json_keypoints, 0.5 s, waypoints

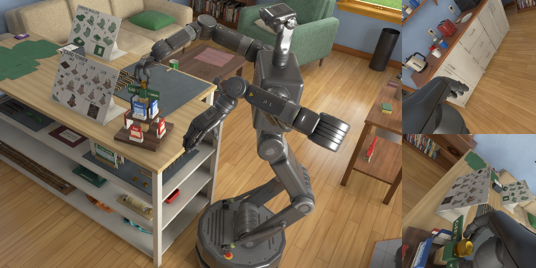R 579 -113 307, 0 0 -100, 82 -57 0, 35, tips 15 22 124, 24 71 126, 7 72 126, -10 40 57, -22 41 52. L 276 429 416, 0 0 -100, -86 -51 0, 96, tips 15 12 123, 21 -106 124, 4 -106 125, -13 -107 122, -28 -104 102. Base. Camera 265 1403 1183, 1 -80 -60, -100 -7 7
{"right": {"points": [579.0, -112.8, 427.2, 556.2, -97.7, 307.2, 601.1, -128.7, 307.1], "thumb": [15.1, 22.0, 124.2], "index": [24.0, 71.2, 125.5], "middle": [6.6, 71.9, 125.6], "ring": [-9.5, 40.4, 57.1], "little": [-21.8, 41.0, 51.9]}, "left": {"points": [276.1, 428.9, 535.5, 226.3, 399.3, 415.5, 326.4, 457.9, 415.6], "thumb": [15.0, 12.0, 123.1], "index": [21.1, -105.7, 124.2], "middle": [4.0, -106.2, 125.3], "ring": [-12.5, -106.9, 121.5], "little": [-28.1, -104.4, 102.2]}, "base": [0.0, 0.0, 0.000]}

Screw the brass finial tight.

{"right": {"points": [577.9, -113.0, 427.9, 556.7, -122.9, 307.9, 599.1, -102.9, 307.9], "thumb": [15.1, 25.8, 124.2], "index": [24.0, 68.4, 125.4], "middle": [6.6, 67.2, 125.6], "ring": [-9.5, 40.5, 66.4], "little": [-20.9, 39.5, 59.8]}, "left": {"points": [276.3, 428.9, 535.4, 226.5, 399.5, 415.3, 326.6, 458.1, 415.5]}, "base": [-0.1, 0.0, 0.000]}
